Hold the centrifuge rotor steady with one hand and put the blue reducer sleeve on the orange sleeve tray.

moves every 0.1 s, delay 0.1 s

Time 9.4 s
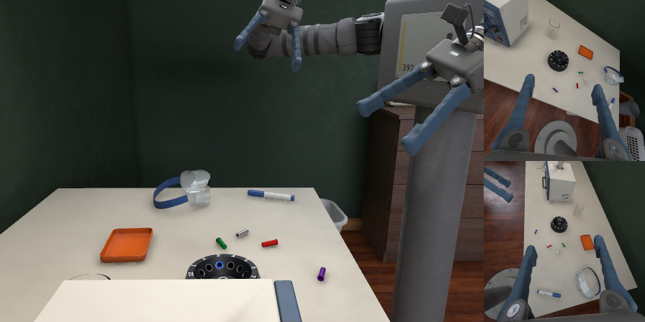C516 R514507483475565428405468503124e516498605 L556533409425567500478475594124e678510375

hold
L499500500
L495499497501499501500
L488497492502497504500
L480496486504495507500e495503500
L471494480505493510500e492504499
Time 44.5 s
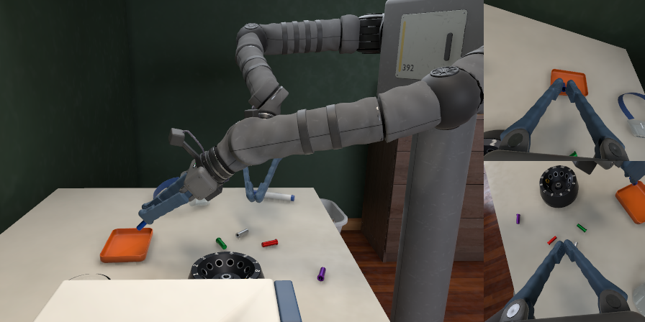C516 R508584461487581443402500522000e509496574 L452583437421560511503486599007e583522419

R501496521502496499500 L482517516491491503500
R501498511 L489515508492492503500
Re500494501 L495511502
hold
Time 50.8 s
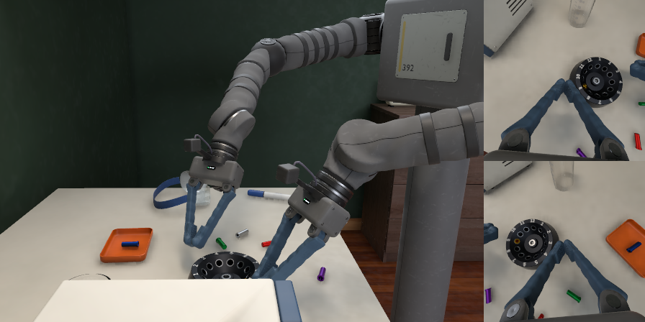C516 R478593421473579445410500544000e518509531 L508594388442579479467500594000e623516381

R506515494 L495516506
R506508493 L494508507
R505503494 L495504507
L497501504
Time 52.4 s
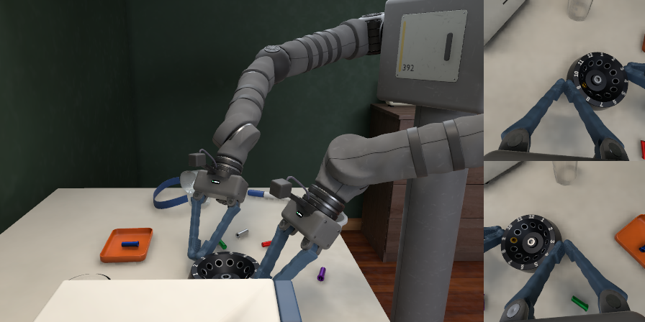C516 R480598419472579445411500545000e521513527 L507599390443579478465501594000e620520384

R509501496500504500500 L490500504500507501500
R512501498500509500500 L487500501500512500500
R515501499500513499500 L485501499500516500500
R517502499499516499500 L483501499500519500500
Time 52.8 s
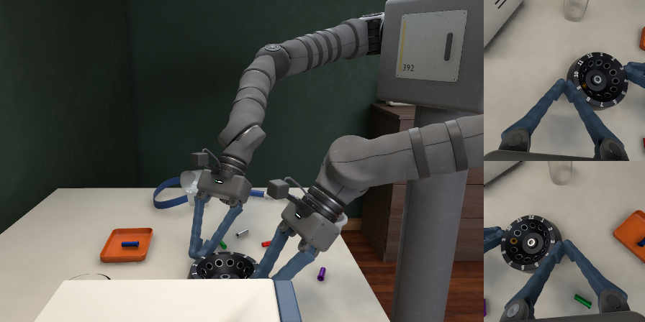C516 R480598419467579448415499552000e521512527 L505599389442579482472501596000e620520384

R519502499499517499500 L482501499501521501500
R520502497499518499500 L480501500500521501500
R521502496500518499500 L478501500500521501500
R521502495500518499500 L479501502500520500500
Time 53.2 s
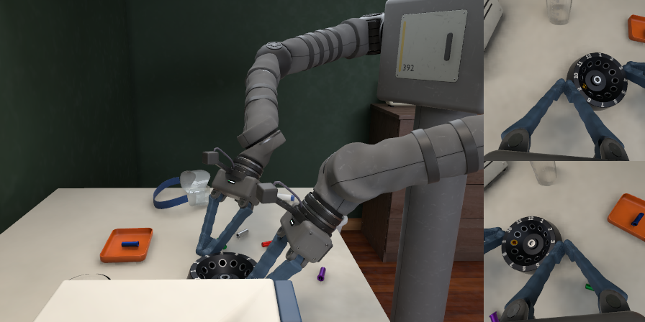C516 R483598421456578456429500570000e521511525 L501599387439579496495501600000e619518384

R521502494500518499500 L480502504500520500500
R521503493499517499500 L480502505500520500500
R521503492499517499500 L480502506500521500500
R520503492499516499500 L482502508501519500500
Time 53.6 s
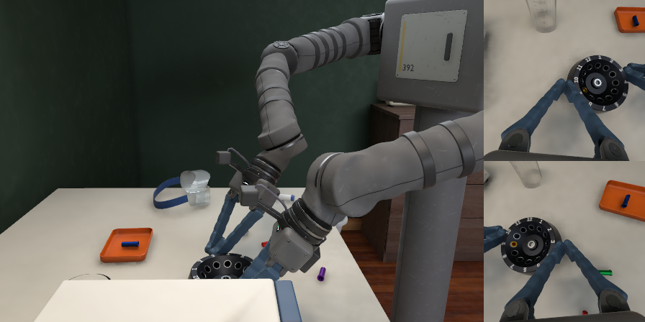C516 R488598422447578467446499584000e525511519 L495598385440579510517501598000e614518387

R518503491499513499500 L485502509501515501500
R514503491499508499500 L489503510501510501500
hold
L495503511502503500500
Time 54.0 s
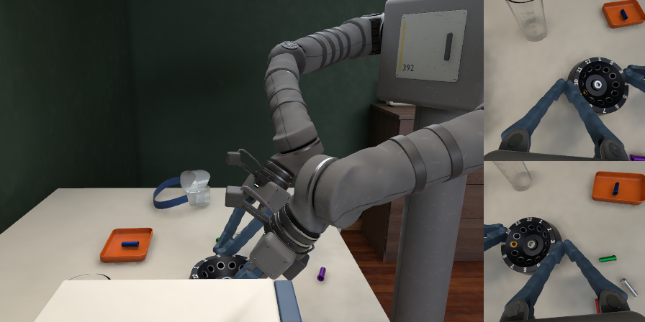C516 R491598422443579476460499592000e529511513 L492598384442579519533502594000e607521392

hold
hold
hold
R505502496 L497503508
R505501500 L497502504
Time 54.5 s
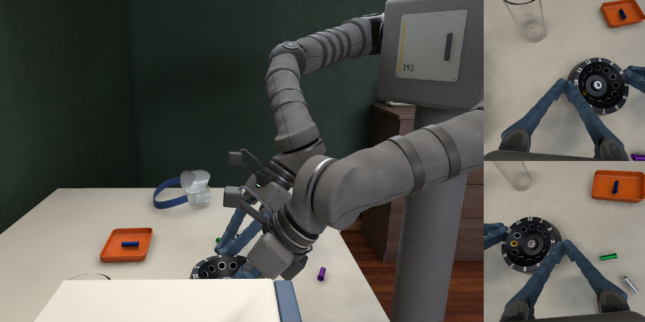C516 R491598422443579476461500592000e530511513 L491598384442579519534502594000e605521393

R505496503 L497498500
R503490506 L498491497
R500478507 L498478495
R500467507500500500540 L501467494500500500540
